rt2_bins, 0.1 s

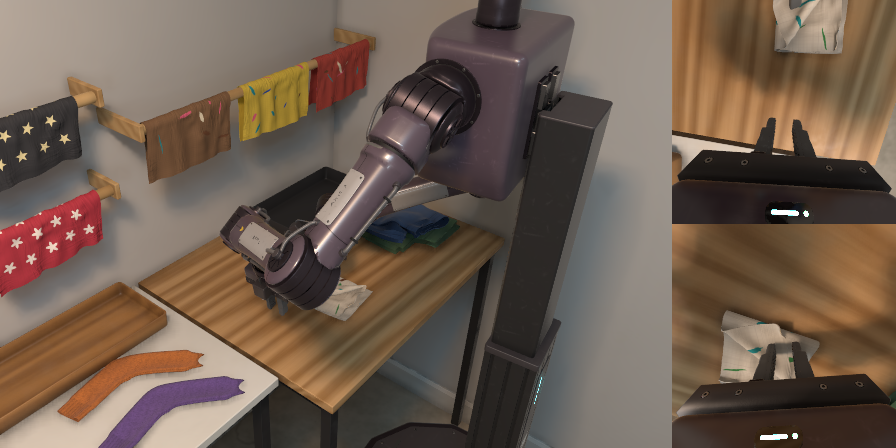R 387 -18 828, 0 -1 -100, 39 -92 1, 23. L 384 201 896, 5 -22 -97, -100 2 -5, 23. Base. Camera -287 1061 1822, 44 -72 -54, -84 -53 3

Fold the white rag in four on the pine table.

0 128 127 128 128 128 128 209 128 128 128 128 128 128 201 128 128 128
